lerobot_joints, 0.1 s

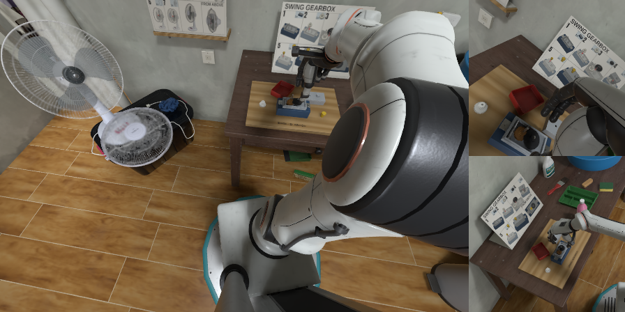R joints 29 -9 116 0 43 -30, 529 -210 858, 0 -1 -100, 95 -30 0, 68, tips 21 22 176, 34 111 178, 9 112 178, -15 57 94, -31 56 85. Torso joints 257. Camera 7 145 1307, 50 -8 -86, -15 -99 0
{"j1.pos": 29.3, "j2.pos": -9.3, "j3.pos": 116.3, "j4.pos": 0.2, "j5.pos": 43.1, "j6.pos": -30.0, "grip.pos": 50, "thumb_x.pos": 21.0, "thumb_y.pos": 21.8, "thumb_z.pos": 176.3, "index_x.pos": 34.0, "index_y.pos": 111.2, "index_z.pos": 177.9, "middle_x.pos": 9.0, "middle_y.pos": 111.6, "middle_z.pos": 178.1, "ring_x.pos": -14.5, "ring_y.pos": 57.0, "ring_z.pos": 93.6, "little_x.pos": -30.5, "little_y.pos": 55.6, "little_z.pos": 84.6, "t1.pos": 256.8}

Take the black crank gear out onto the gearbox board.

{"j1.pos": 29.5, "j2.pos": -9.0, "j3.pos": 116.0, "j4.pos": 0.4, "j5.pos": 43.6, "j6.pos": -30.4, "grip.pos": 50, "thumb_x.pos": 20.9, "thumb_y.pos": 22.2, "thumb_z.pos": 176.3, "index_x.pos": 34.0, "index_y.pos": 111.1, "index_z.pos": 177.9, "middle_x.pos": 8.9, "middle_y.pos": 111.5, "middle_z.pos": 178.1, "ring_x.pos": -14.6, "ring_y.pos": 57.1, "ring_z.pos": 93.9, "little_x.pos": -29.7, "little_y.pos": 55.4, "little_z.pos": 84.8, "t1.pos": 256.9}
